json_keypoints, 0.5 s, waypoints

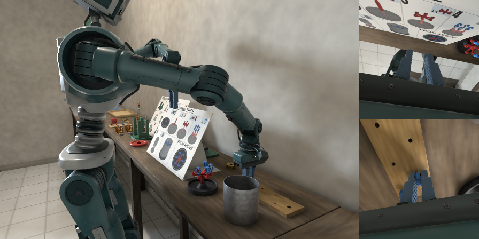R 533 -162 32, -1 0 -100, -96 -30 0, 10. L 315 140 286, 1 0 -100, 30 -95 1, 25. Base. Camera 158 -902 425, 17 97 -19, 98 -18 -2
{"right": {"points": [533.8, -162.2, 152.5, 547.5, -157.2, 32.4, 518.9, -166.1, 32.5]}, "left": {"points": [314.2, 140.6, 406.5, 321.8, 118.6, 286.6, 308.2, 161.5, 286.3]}, "base": [0.0, 0.0, 0.000]}

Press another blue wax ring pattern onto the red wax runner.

{"right": {"points": [532.6, -161.5, 174.0, 541.6, -158.1, 53.9, 522.5, -164.0, 54.0]}, "base": [0.1, 0.1, 0.000]}
